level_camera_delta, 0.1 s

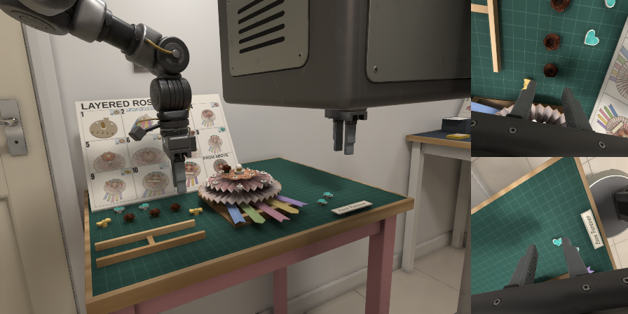R 262 156 726, 0 100 0, 21 0 -98, 38. L -142 213 667, 1 100 0, -36 0 93, 40. Base. Camera 279, -1 22 97, 100 5 0

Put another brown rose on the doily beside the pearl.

R500500500 L487509493500490500500
